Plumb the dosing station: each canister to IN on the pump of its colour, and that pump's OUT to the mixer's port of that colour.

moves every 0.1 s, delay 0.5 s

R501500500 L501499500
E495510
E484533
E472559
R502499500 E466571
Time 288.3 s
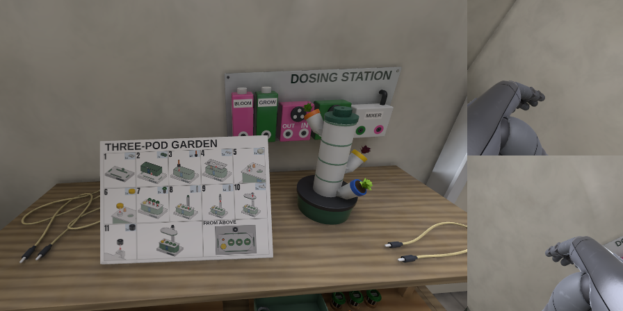C527 R534477287403510523518461590096t515488623i521606624m504606625r487607622l472604602e617549267 L375489284540514591590512458096t515512623i521394624m504394625r487393622l472396602e369558198 E509515

E471560
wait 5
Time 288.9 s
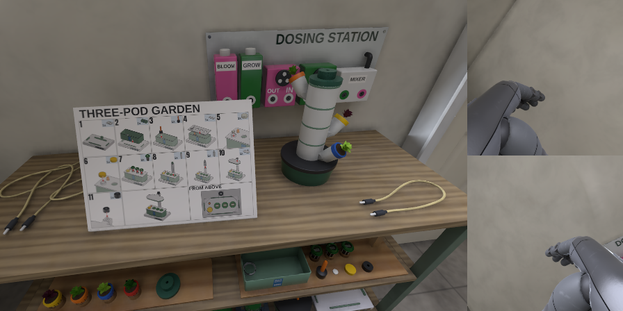C539 R528472291401510513508461592096t515488623i521606624m504606625r487607622l472604602e612544280 L369485272531514594594511468096t515512623i521394624m504394625r487393622l472396602e373553186 E503528

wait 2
R501496499 L502496499
R501489497e498491498 L502489497e501490495
R501480496501500500500e497483495 L501480496501500500500e501480492
R502472495e497477493 L501472496e500473491
R502472498e497477494 L501472498e498471494
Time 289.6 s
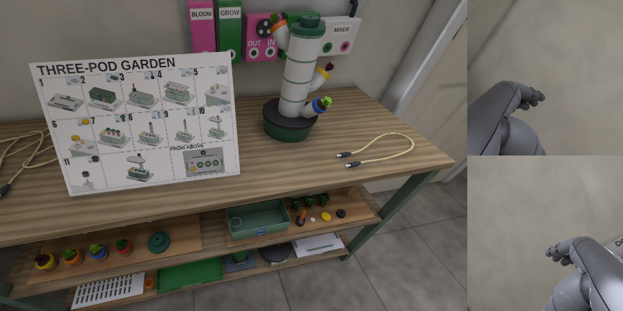C544 R525470293401510509504461592096t515488623i521606624m504606625r487607622l472604602e609542286 L367483267527514595595511472096t515512623i521394624m504394625r487393622l472396602e375551181 E500533

R501475501e497479494 L501474500e498472495
R501478503e498481493 L501476502e499473494
R501480503e499482493 L502478503e499474493
R501478503e499481494 L502477503e499473493
R501479503e498482494 L502479504e500473493
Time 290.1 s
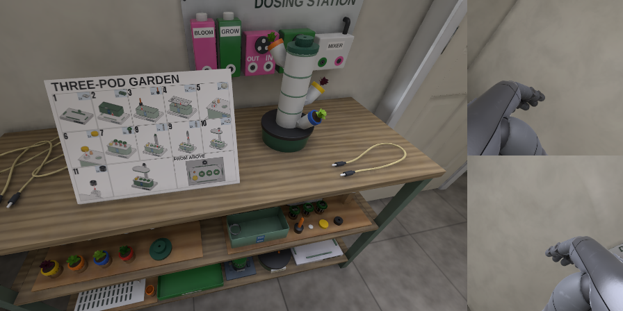C542 R525469296401510509504460591096t515488623i521606624m504606625r487607622l472604602e608544289 L368482270527513596595512472096t515512623i521394624m504394625r487393622l472396602e375552184 E500533

R502485504499500500500e500487494 L501484505499500500500e501476490
R502493505 L501491505e502484491
R502499505 Le501494496
L502500502
hold
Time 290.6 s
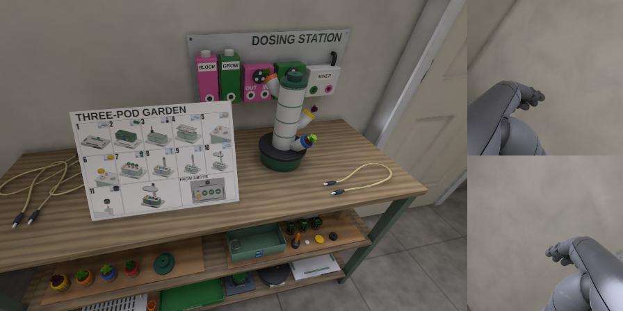C538 R525473306401510509504460592096t515488623i521606624m504606625r487607622l472604602e607548294 L367486279527513596595512472096t515512623i521394624m504394625r487393622l472396602e374552189 E500533

hold
hold
B500499500
B502494502
B506486504
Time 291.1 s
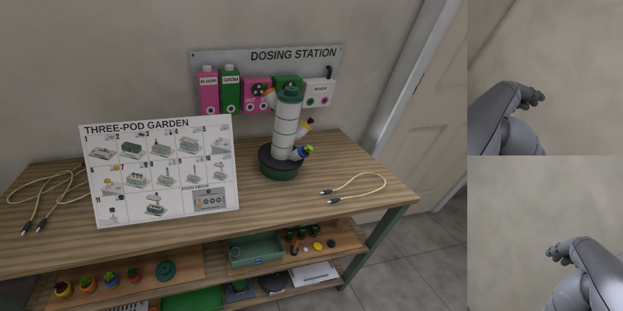C537 R525476309401510509504461592096t515488623i521606624m504606625r487607622l472604602e607551296 L367488283527513595595511472096t515512623i521394624m504394625r487393622l472396602e374553189 E500533

B510476507
B514467508
B517460511
B520453513
B523447515
B525442516
